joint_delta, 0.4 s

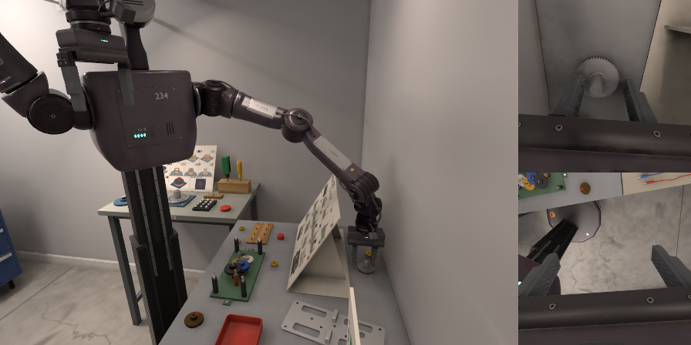R joints 170 31 -121 117 -81 65 125, 334 -136 605, 0 0 -100, 59 -81 0, 110. L joints 67 43 -121 37 -46 23 48, 499 516 32, -1 0 -100, -76 -65 1, 47. Torso joints 936. Base. Camera 962 -231 622, -78 56 -30, 60 80 -5

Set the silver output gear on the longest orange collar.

R500500501500500500501500 L495501503501506495501460 B500500500
